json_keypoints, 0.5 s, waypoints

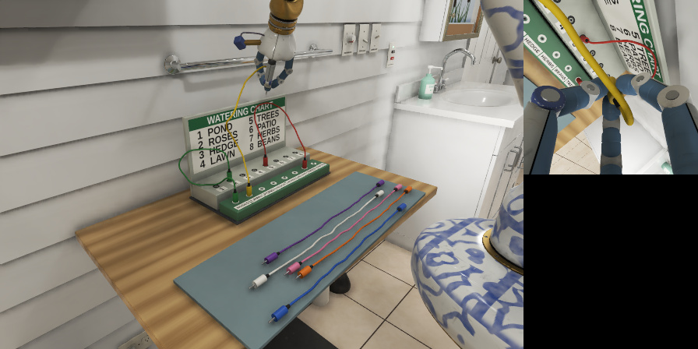R 644 140 308, 49 -12 -87, 59 -69 43, 8, tips 0 -10 146, 13 7 147, -9 6 146. Base. Camera -53 631 446, 76 -50 -42, -56 -83 -1
{"arm": {"points": [586.1, 155.1, 412.1, 636.1, 150.0, 302.2, 652.6, 130.7, 314.2], "thumb": [0.0, -10.3, 145.9], "index": [12.7, 7.0, 146.9], "middle": [-9.4, 6.2, 146.0]}, "base": [0.0, 0.0, 0.000]}

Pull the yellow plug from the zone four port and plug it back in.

{"arm": {"points": [642.6, 176.9, 367.0, 690.8, 164.2, 257.4, 699.7, 148.0, 265.0], "thumb": [2.0, 0.8, 139.8], "index": [-11.1, -4.1, 132.0], "middle": [8.7, -0.7, 135.0]}}
